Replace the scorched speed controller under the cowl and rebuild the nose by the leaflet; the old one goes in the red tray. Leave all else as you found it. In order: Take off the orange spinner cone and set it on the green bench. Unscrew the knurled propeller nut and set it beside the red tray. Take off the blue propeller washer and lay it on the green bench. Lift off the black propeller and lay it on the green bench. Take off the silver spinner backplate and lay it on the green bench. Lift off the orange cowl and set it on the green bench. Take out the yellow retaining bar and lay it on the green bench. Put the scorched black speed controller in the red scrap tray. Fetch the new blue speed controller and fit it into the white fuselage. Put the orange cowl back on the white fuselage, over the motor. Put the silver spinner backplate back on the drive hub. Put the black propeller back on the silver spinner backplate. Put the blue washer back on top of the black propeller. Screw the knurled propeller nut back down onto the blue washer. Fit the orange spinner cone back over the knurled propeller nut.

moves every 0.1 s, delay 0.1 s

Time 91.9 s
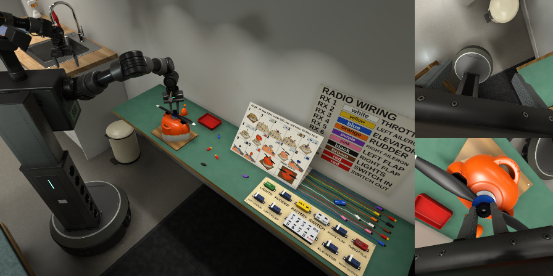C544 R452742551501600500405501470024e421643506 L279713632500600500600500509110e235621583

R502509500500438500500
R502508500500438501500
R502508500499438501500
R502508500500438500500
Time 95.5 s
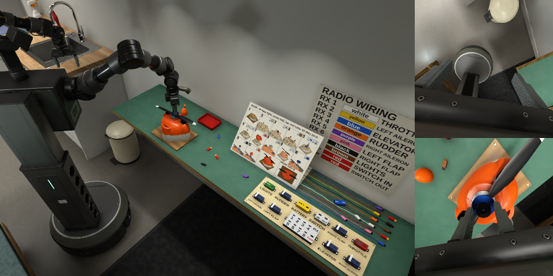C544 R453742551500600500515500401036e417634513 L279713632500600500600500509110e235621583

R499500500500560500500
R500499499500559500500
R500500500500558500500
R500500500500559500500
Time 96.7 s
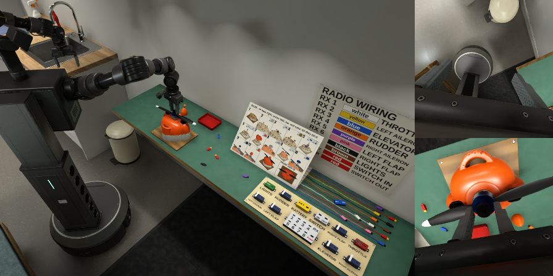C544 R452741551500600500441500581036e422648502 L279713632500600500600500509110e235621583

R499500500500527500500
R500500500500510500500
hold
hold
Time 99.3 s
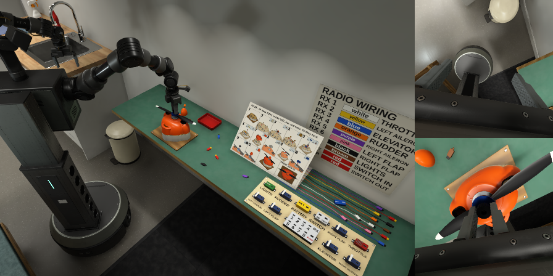C544 R453742551501600501558500419024e417633515 L279713632500600500600500509110e235621583

R500508499499438500500
R500508499500438500500
R500508499499439501500
R500508499499438501500
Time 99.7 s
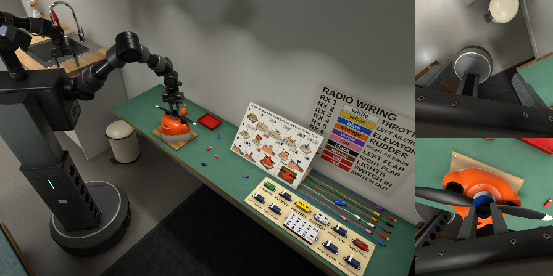C544 R452742551501600501600499494024e415630520 L279713632500600500600500509110e235621583

R500507499499439501500
R500505499499444500500e499498510
R500503499500452500500e498497508
R500501499500471501500
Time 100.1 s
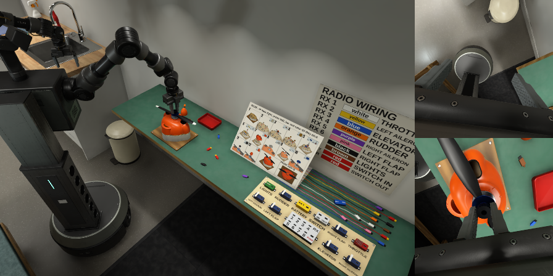C544 R452742551500600500570500571024e414627525 L279713632500600500600500509110e235621583

R500499498499489500512
R499498499
R499498499500499500500
hold
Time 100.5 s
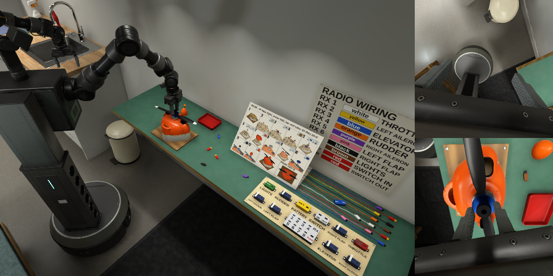C544 R452742551500600500550500587036e412626527 L279713632500600500600500509110e235621583

R500500500500503500500
R500500500500518500500
R500500500500535500500
R500500500500549500500
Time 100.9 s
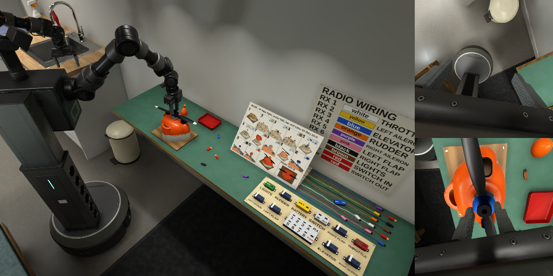C544 R452741551500600500558500582036e413626526 L279713632500600500600500509110e235621583

R500500500500555500500
R499500500500558500500
R499500500500558500500
R500500500500559500500
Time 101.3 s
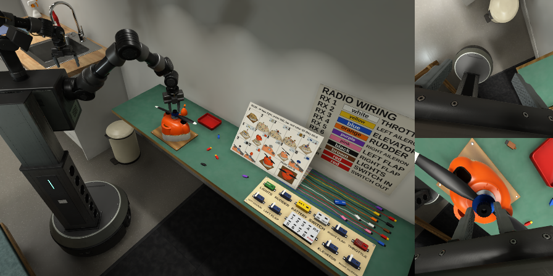C544 R452741551500600500598500518036e414628521 L279713632500600500600500509110e235621583

R500500500500559500500
R500500500500559500500
R500500500499559500500
R500500500499560500500
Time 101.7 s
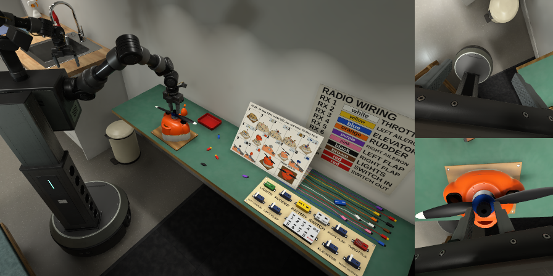C544 R452742551500600501578501438036e416631516 L279713632500600500600500509110e235621583

R500500500500559500500
R500500500500559500500
R500499500500559500500
R499499500500559500500
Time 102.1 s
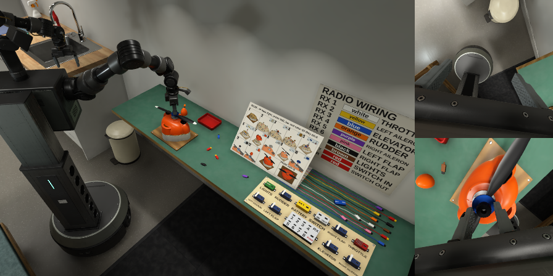C544 R452742551500600500504500400036e417635511 L279713632500600500600500509110e235621583

R499500499499559500500
R499500499499559500500
R500500500500559500500
R500500500500558500500
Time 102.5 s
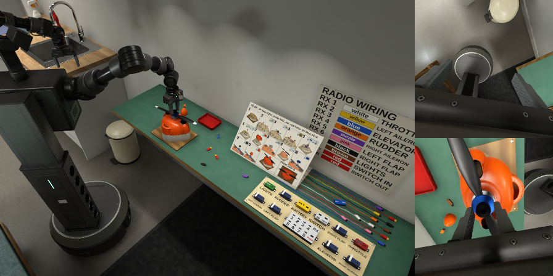C544 R452741551500600500419500441036e419640507 L279713632500600500600500509110e235621583

R500500500500558500500
R499500500500558500500
R499500500500559500500
R500500500500560500500
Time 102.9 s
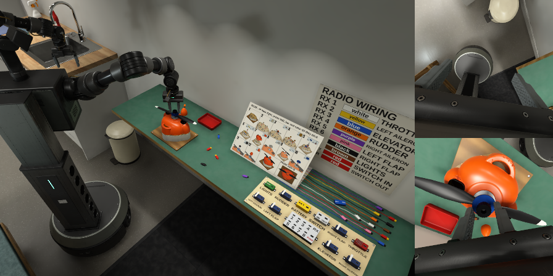C544 R452741551500600500402500521036e421644504 L279713632500600500600500509110e235621583

R500500500500558500500
R500499500500553500500
R500499500500545500464
R500500500500527500500
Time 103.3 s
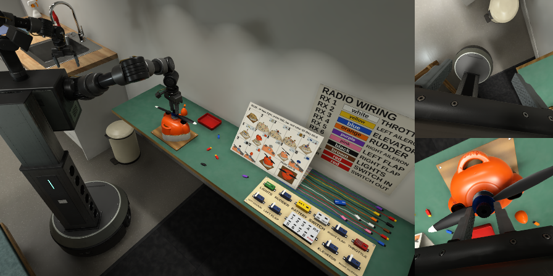C544 R452741551500600500441500581036e422647502 L279713632500600500600500509110e235621583

hold
hold
hold
hold
R500503500
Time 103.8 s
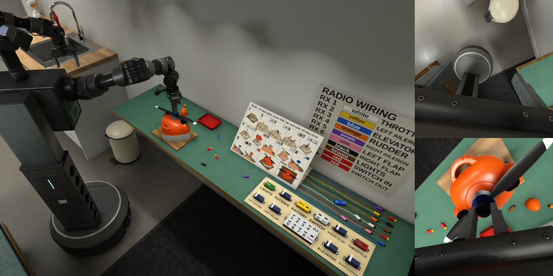C544 R452741551500600500462500592024e422648502 L279713632500600500600500509110e235621583

R500507500500499500500
R501510500500491500500
R501512501499480501500
R501511501499463501500
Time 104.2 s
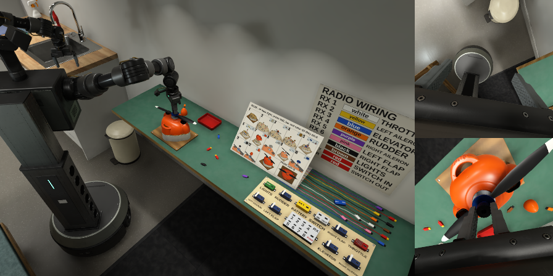C544 R452742551501600501454500589024e423649502 L279713632500600500600500509110e235621583

R501510500499448501500
R501509500500440501500
R501508500500439500500
R501508500499438500500
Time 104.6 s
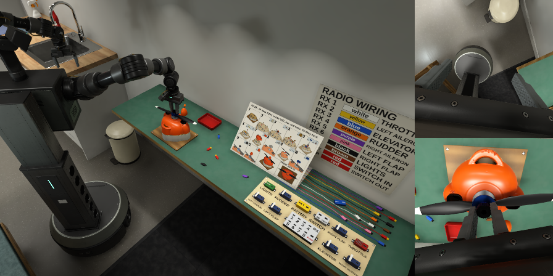C544 R452742551500600501406500535024e422645504 L279713632500600500600500509110e235621583

R501508500499438500500
R501508500499438500500
R501508500499438500500
R501508500499438500500
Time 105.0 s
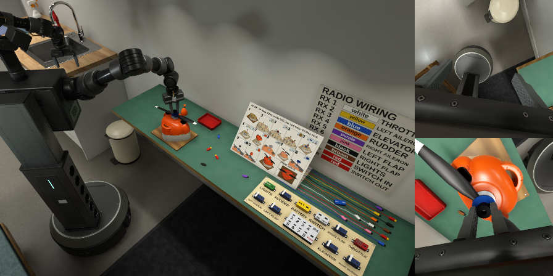C544 R452742551501600500420501440024e420640508 L279713632500600500600500509110e235621583

R501508500500438501500
R501508500500437501500
R500508500500438500500
R500508500499438500500
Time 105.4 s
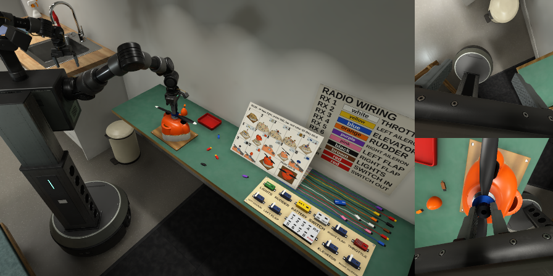C544 R452742551500600501485501401024e418637511 L279713632500600500600500509110e235621583

R500508500499437500500
R500508500500438501500
R500508500500438501500
R500508500499438501500
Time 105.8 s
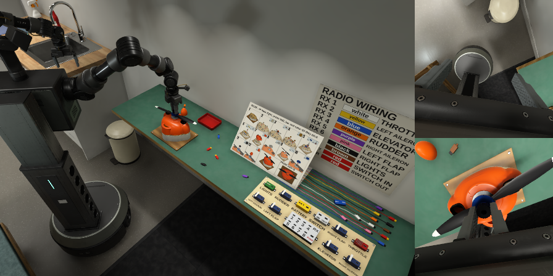C544 R452742551500600501567500426024e417633515 L279713632500600500600500509110e235621583

R500508500499438500500
R501508500500437500500
R501508500500438501500
R501508500499439501500
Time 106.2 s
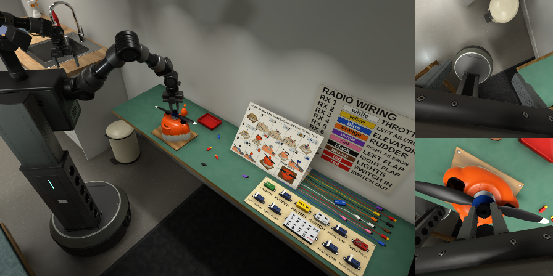C544 R452742551500600501600499506024e415629520 L279713632500600500600500509110e235621583

R501507500499440500500
R500505500500445500500
R500503500500453501500
R500501499499470501500
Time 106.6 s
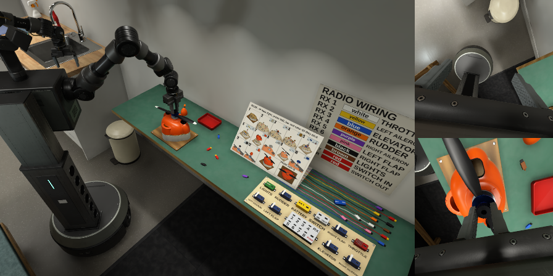C544 R452742551500600500564499577024e413626526 L279713632500600500600500509110e235621583

R499499499499488500512
R499498499500498500500
hold
hold
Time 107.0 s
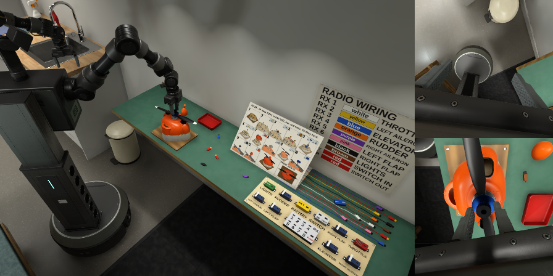C544 R452741551500600500550500587036e412625528 L279713632500600500600500509110e235621583

R500500500500503500500
R500500501500518500500
R500500501500535500500
R499500500500548500500
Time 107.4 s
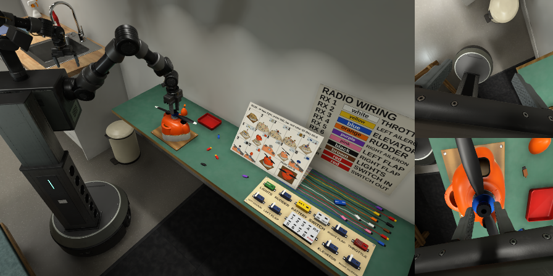C544 R452741551500600500570500572036e413626526 L279713632500600500600500509110e235621583

R499500499500555500500
R500500499499558500500
R500500500499559500500
R500500501500560500500
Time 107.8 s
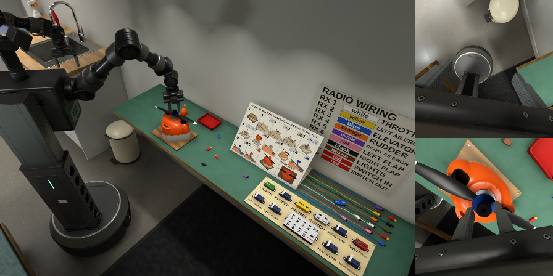C544 R452741551500600500600500497036e414628521 L279713632500600500600500509110e235621583

R500500501500559499500
R500500500500558500500
R499500500500559500500
R499500500500559500500
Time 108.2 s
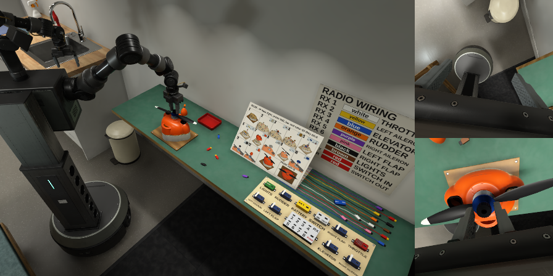C544 R452741551500600500571501429036e415631517 L279713632500600500600500509110e235621583

R500500500500558500500
R500500500500559500500
R500500500500559500500
R500499500499558500500
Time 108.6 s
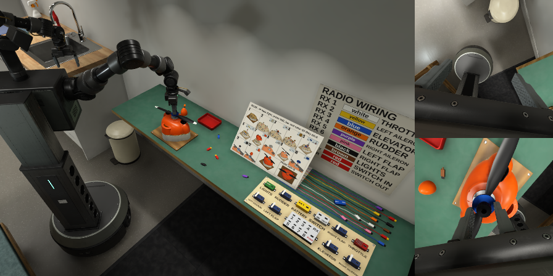C544 R452741551500600501492501400036e417634512 L279713632500600500600500509110e235621583

R500499500499558500500
R499500500500559500500
R499500501500560500500
R499500500500560500500
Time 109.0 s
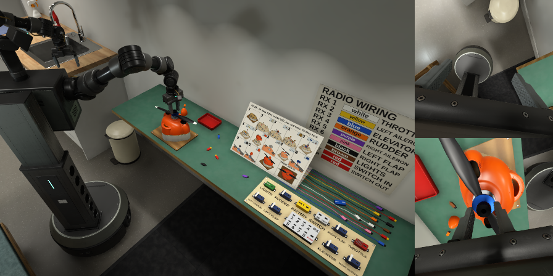C544 R452741551500600500420500440036e419638508 L279713632500600500600500509110e235621583

R500500500500559500500
R500500500500559500500
R500500500500559500500
R499500500500558500500
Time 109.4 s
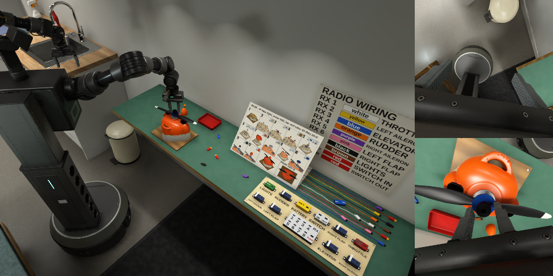C544 R452741551500600500402500522036e420642505 L279713632500600500600500509110e235621583

R499499500500558500500
R500499500500554500500
R500500500500545500464
R500500500500527500500
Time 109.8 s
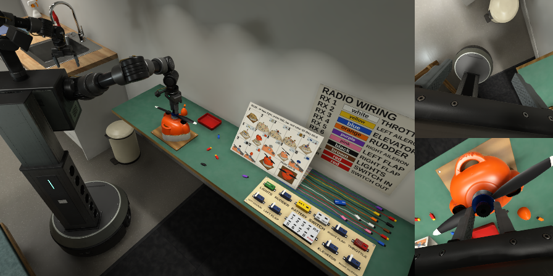C544 R452741551500600500448500586036e422646502 L279713632500600500600500509110e235621583

hold
hold
R499500500
hold
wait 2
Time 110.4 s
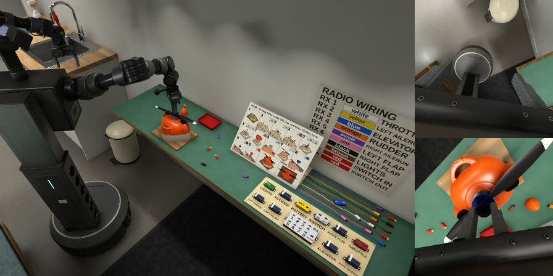C544 R452741551500600500462500593024e422648502 L279713632500600500600500509110e235621583

R500503500
R501507500500499501500
R501510500500492501500
R501512501499482500500
R501511501499466500500
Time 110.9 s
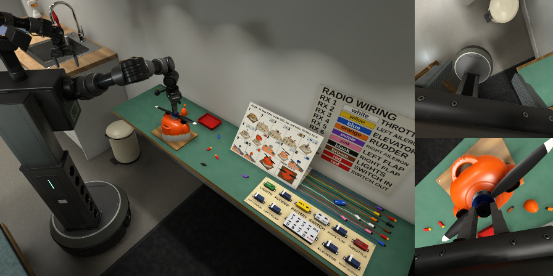C544 R452741551500600500455500589024e422648502 L279713632500600500600500509110e235621583

R501510501500451501500
R501509501500444501500
R501508501499442501500
R501508501499443500500
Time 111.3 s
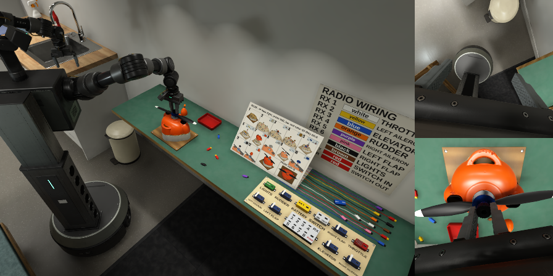C544 R452742551500600500408500540024e421645504 L279713631500600500600500509110e235621583

R501508501500443500500
R501508501500443500500
R501508501499442500500
R501508501499443500500
